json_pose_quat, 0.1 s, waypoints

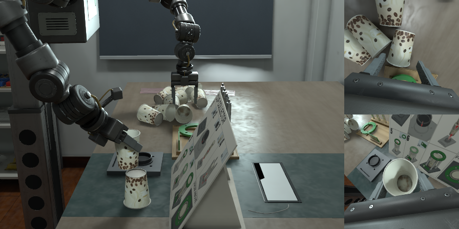R 274 -513 185, 54 48 -69, 67 -74 2, 64. L 470 153 92, 0 0 -100, 100 -6 0, 79. Base. Camera 352 -1556 625, 4 94 -33, 100 -4 -1
{"right": {"position": [0.274, -0.513, 0.185], "rotation": [0.137, -0.855, -0.335, -0.372], "gripper": 0.064}, "left": {"position": [0.470, 0.153, 0.092], "rotation": [0.001, 0.728, 0.686, 0.001], "gripper": 0.079}, "base": [0.000, 0.000, 0.000]}

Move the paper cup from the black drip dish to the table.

{"right": {"position": [0.270, -0.603, 0.155], "rotation": [0.115, -0.871, -0.284, -0.384], "gripper": 0.063}, "left": {"position": [0.470, 0.154, 0.092], "rotation": [0.004, 0.728, 0.686, -0.005]}}
